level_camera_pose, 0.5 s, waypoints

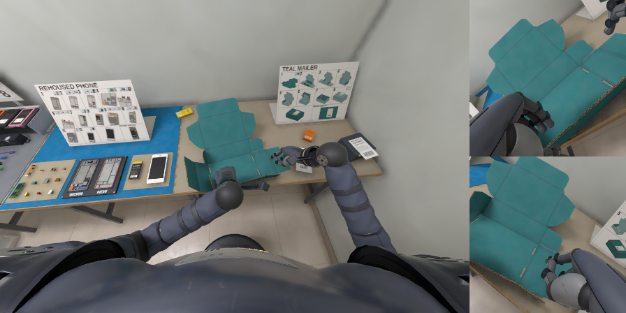R 181 550 300, -18 97 -14, -27 9 96, 0, tips 33 79 94, 28 106 124, 5 40 64, -10 37 59, -22 37 55. L -15 593 251, 0 100 4, 16 4 -99, 26, tips 15 -26 124, 21 -67 125, 4 -67 125, -12 -67 122, -27 -69 109. Base. Head 1 57. Camera 1508, 0 84 54, 100 0 0
R545637325482597486473509596000t500500500i500500500m500500500r500500500l500500500 L496648313500600504516504401026t500500500i500500500m500500500r500500500l500500500 B500500500 E500500

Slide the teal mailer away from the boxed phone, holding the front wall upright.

R545637325483597486473509596000t500499500i500504498 L496657315499600506516506401012t500494500i500509500m500510500r500510500l500510500 E499500
